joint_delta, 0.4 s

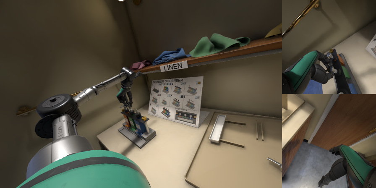R joints 37 54 -10 144 47 -101 46, 448 -217 93, 0 0 -100, 100 1 0, 96, tips 15 -12 123, 21 106 124, 4 106 125, -13 107 122, -28 104 102. L joints 58 116 -39 84 72 -96 88, 307 736 207, 0 -1 -100, 39 -92 1, 16, tips 15 -32 124, 24 -63 125, 6 -63 125, -10 -43 56, -22 -42 51. Torso joints 122. Base. Head 67 9. Camera 176 85 439, 32 91 -27, 88 -39 -27

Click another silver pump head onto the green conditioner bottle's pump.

L501501500507501497506485t502475490i498511496m499513495r500500500l501500501 B500500500 E500500
